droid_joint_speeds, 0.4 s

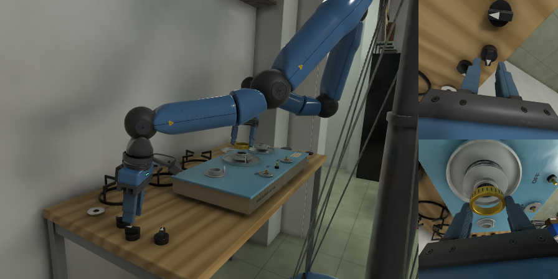R joints -27 4 105 19 -98 -57, 417 37 145, 1 38 -93, -100 3 0, 59. L joints 37 35 48 4 -76 -26, 547 552 64, 14 2 -99, -20 98 0, 29. Torso joints 775. Base. Camera 143 1095 394, 35 -91 -22, -93 -36 2

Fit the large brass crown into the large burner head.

[0.01, -0.03, -0.13, -0.01, 0.15, -0.06, 0.48, 0.00, 0.09, -0.33, 0.01, 0.25, -0.02, 0.69, 0.000, 0.000, 0.000, 0.000]
